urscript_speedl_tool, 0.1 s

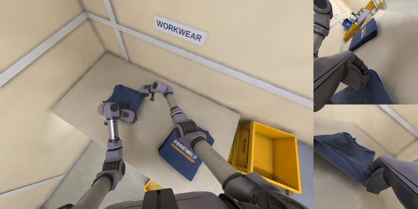R -100 766 372, -7 100 -1, -91 -6 41, 0, tips 14 45 121, 21 58 125, 5 56 125, -11 51 122, -29 52 109. L -186 767 175, 6 99 13, -96 2 28, 0, tips 16 -45 121, 22 -61 126, 5 -60 126, -12 -56 123, -29 -54 110. Base. Camera 834, 0 93 36, 100 0 0

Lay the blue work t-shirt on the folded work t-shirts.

speedl(in_tool([0.003, 0.005, -0.034, 0.00, 0.00, 0.00]), a=5) # right
rq_move(255) # right
set_thumb([0.000, 0.000, 0.000]) # right
set_index([0.000, 0.000, 0.000]) # right
set_middle([0.000, 0.000, 0.000]) # right
set_ring([0.000, 0.000, 0.000]) # right
set_little([0.000, 0.000, 0.000]) # right
speedl(in_tool([-0.004, 0.009, -0.030, 0.06, -0.10, 0.00]), a=5) # left
rq_move(255) # left
set_thumb([0.000, 0.000, 0.000]) # left
set_index([0.000, 0.000, 0.000]) # left
set_middle([0.000, 0.000, 0.000]) # left
set_ring([0.000, 0.000, 0.000]) # left
set_little([0.000, 0.000, 0.000]) # left
set_base([0.000, 0.000, 0.00])
